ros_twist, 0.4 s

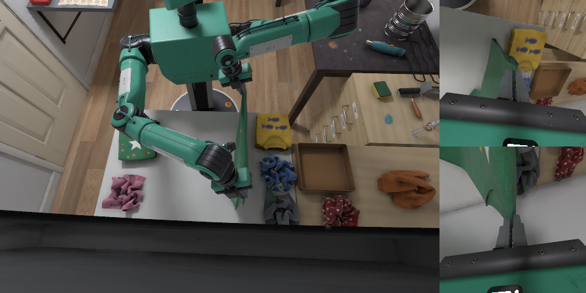R 757 104 280, 30 37 -88, 4 91 40, 3. L 365 175 281, 6 35 -93, 16 92 36, 3. Base. Camera 857 22 970, -37 4 -93, 14 99 -1

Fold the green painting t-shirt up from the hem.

right_twist: {linear: {x: 0.009, y: 0.065, z: 0.114}, angular: {x: 0.17, y: -0.14, z: 0.06}}
right_gripper: {position: 0.001}
left_twist: {linear: {x: 0.010, y: 0.067, z: 0.114}, angular: {x: 0.16, y: -0.02, z: -0.01}}
left_gripper: {position: 0.001}
cmd_vel: {linear: {x: 0.000, y: 0.000}, angular: {z: 0.000}}
